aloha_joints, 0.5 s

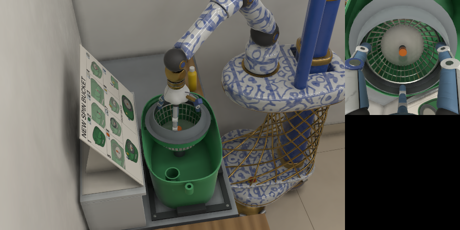R joints -43 30 -7 84 4 66 20, 461 316 213, 0 1 -100, 97 26 0, 142, tips 0 -78 148, 70 41 147, -70 41 147. Torso joints 529. Base. Camera 592 1432 1386, -7 -69 -72, -99 14 -4
[-0.745, 0.521, -0.114, 1.474, 0.066, 1.144, 0.354, 1.00, 0.000, -0.078, 0.148, 0.070, 0.041, 0.147, -0.070, 0.041, 0.147, 0.529, 0.000, 0.000, 0.000]

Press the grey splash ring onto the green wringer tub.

[-0.742, 0.539, -0.111, 1.499, 0.070, 1.101, 0.351, 1.00, 0.000, -0.089, 0.143, 0.087, 0.049, 0.136, -0.087, 0.049, 0.137, 0.528, 0.000, 0.000, 0.000]
